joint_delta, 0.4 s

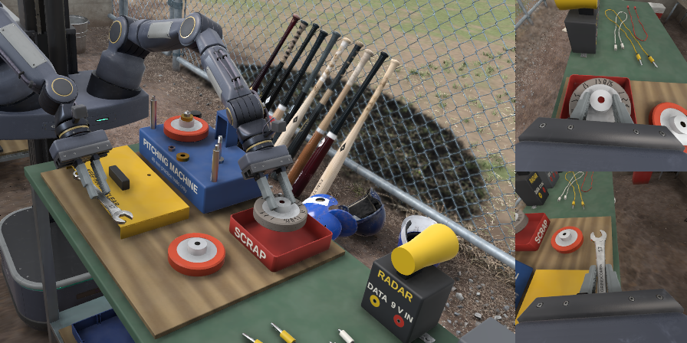R joints -1 46 11 92 70 -20 90, 675 -119 128, 74 11 -66, 14 -99 0, 17. L joints 4 70 9 38 -46 25 -159, 848 227 113, 76 2 -64, 2 -100 0, 40. Torso joints 437. Base. Camera 1578 -410 736, -69 53 -50, 55 83 11

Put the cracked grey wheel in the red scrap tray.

R500500501501498500502483 L509533470515486447535460 B500500500
